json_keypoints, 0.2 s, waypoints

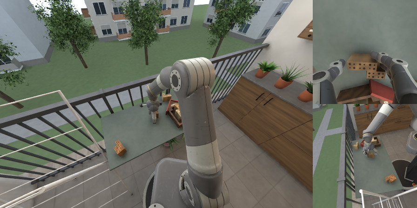R 516 272 72, -1 0 -100, 96 26 0, 101, tips 0 -69 176, 30 23 178, 0 55 178, -30 82 179. Base. Camera 17 169 805, 64 10 -76, 16 -99 0
{"arm": {"points": [516.3, 272.1, 191.8, 457.5, 256.5, 72.1, 573.9, 288.1, 71.5], "thumb": [0.0, -69.2, 176.2], "index": [30.3, 22.8, 178.2], "middle": [0.0, 54.7, 178.3], "ring": [-30.3, 82.2, 178.6]}, "base": [0.0, 0.0, 0.000]}

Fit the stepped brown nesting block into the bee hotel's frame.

{"arm": {"points": [516.3, 271.2, 189.4, 457.8, 255.7, 69.5, 574.1, 287.3, 69.3], "thumb": [0.0, -69.6, 176.2], "middle": [0.0, 55.0, 178.2], "ring": [-30.3, 82.1, 178.7]}, "base": [-0.1, 0.0, 0.000]}
